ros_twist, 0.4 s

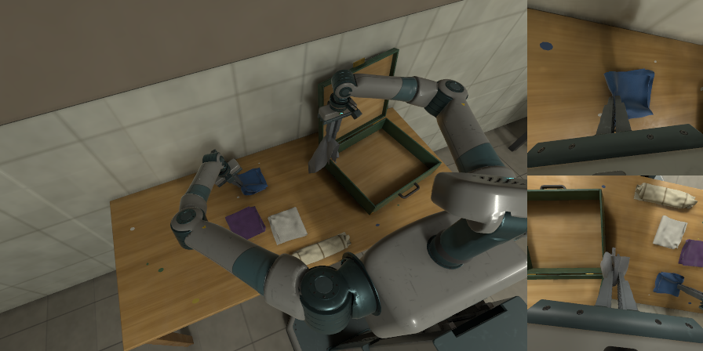R 618 -116 303, 0 0 -100, -3 100 0, 11. L 715 270 41, 6 -33 -94, 17 -93 33, 3. Base. Camera 24 374 1168, 51 -17 -84, -37 -93 -4

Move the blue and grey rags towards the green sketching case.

right_twist: {linear: {x: 0.000, y: 0.000, z: 0.000}, angular: {x: 0.00, y: 0.00, z: 0.00}}
right_gripper: {position: 0.008}
left_twist: {linear: {x: -0.018, y: 0.094, z: -0.022}, angular: {x: -0.10, y: -0.02, z: 0.00}}
left_gripper: {position: 0.004}
cmd_vel: {linear: {x: 0.000, y: 0.000}, angular: {z: 0.000}}
